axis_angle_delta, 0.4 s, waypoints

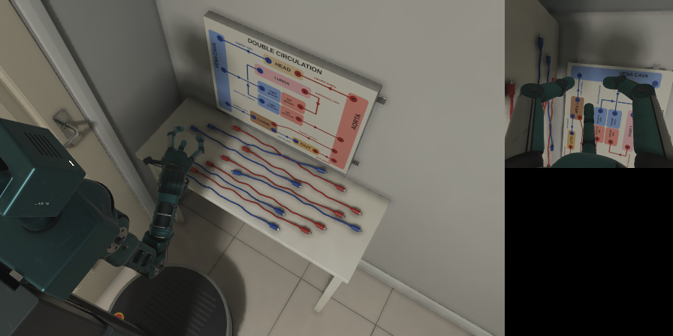R 489 110 215, 92 34 -20, 33 -39 86, 52, tips 0 -34 153, 30 17 152, -30 17 152. Base. Camera -3 -457 1262, 42 27 -87, 52 -86 -2

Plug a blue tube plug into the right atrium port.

position: 0.0 0.0 -9.0; gripper: 5.2; index: 0.0 0.0 0.0; middle: 0.0 0.0 0.0
